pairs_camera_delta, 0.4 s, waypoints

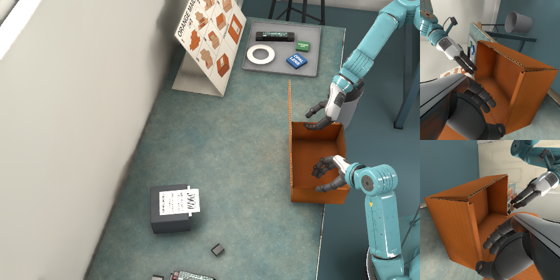R 312 -62 1535, -67 36 65, -8 83 -55, 24, tips 15 28 124, 21 66 125, 4 67 125. L 308 116 1383, -61 47 64, -8 76 -64, 32, tips 15 -23 124, 21 -70 125, 4 -70 125. Base. Camera 2114, -5 -59 -80

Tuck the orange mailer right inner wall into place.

R: position x=-13 y=+31 z=+47 rotation rx=+0.2 ry=-0.2 rz=+0.2 grip=-12 thumb thumb_x=+0 thumb_y=+4 thumb_z=+0 index index_x=+0 index_y=-5 index_z=-1 middle middle_x=+0 middle_y=-6 middle_z=+0 | L: position x=-1 y=+1 z=+1 rotation rx=+0.1 ry=-0.1 rz=+0.0 grip=+1 thumb thumb_x=+0 thumb_y=+0 thumb_z=+0 index index_x=+0 index_y=+0 index_z=+0 middle middle_x=+0 middle_y=+0 middle_z=+0 | base forward=+0 left=+0 turn_left=+0.0
